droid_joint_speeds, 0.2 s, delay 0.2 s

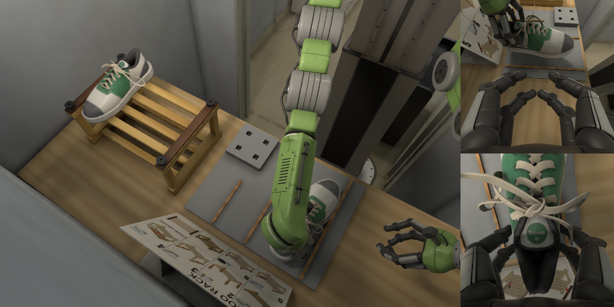R joints -19 65 -2 20 48 -119 -20, 599 21 110, -27 5 -96, 17 98 0, 69, tips 18 -44 146, 18 40 146, -18 43 146, -18 -43 146. L joints 26 -1 86 11 100 -144 43, 514 233 203, 2 -70 -71, -100 -3 0, 33, tips 18 25 147, 18 -25 146, -18 -8 147, -18 8 146. Torso joints 774. Base. Camera 880 50 1024, -39 -30 -87, -55 84 -4

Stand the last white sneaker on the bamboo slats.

[0.16, -0.93, 1.59, -0.16, 1.00, -1.08, 1.28, 0.57, 0.000, 0.000, 0.000, 0.000, 0.000, 0.000, 0.000, 0.000, 0.000, 0.000, 0.000, 0.000, 0.00, 0.02, -0.02, 0.00, 0.00, 0.00, 0.00, 0.73, 0.000, 0.000, 0.000, 0.000, 0.000, 0.000, 0.000, 0.000, 0.000, 0.000, 0.000, 0.000, 0.000, 0.000, 0.000, 0.00]
